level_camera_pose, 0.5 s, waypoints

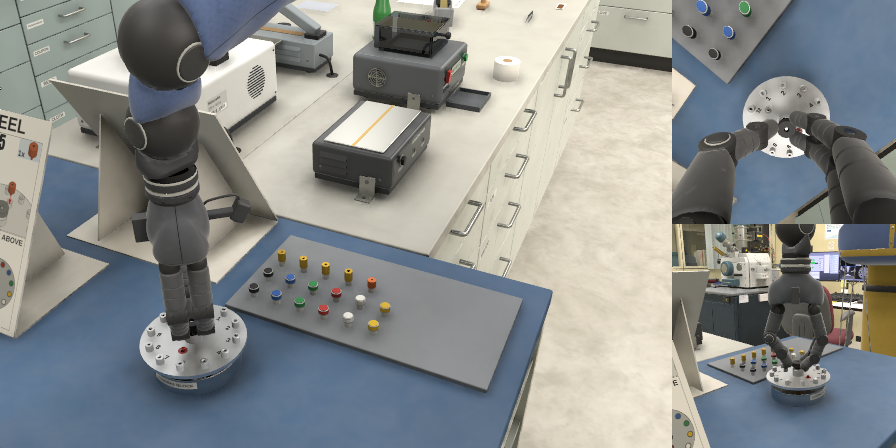R -183 576 674, 0 100 0, 24 0 -97, 14, tips 0 -19 177, 15 16 178, -15 19 178. Base. Camera 659, 0 55 84, 100 0 0
R454644418500600500524500403014t500500500i500500500m500500500 B500500500

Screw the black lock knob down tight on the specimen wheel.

R455644418500600500496500400000t500525487i500482492m500478490
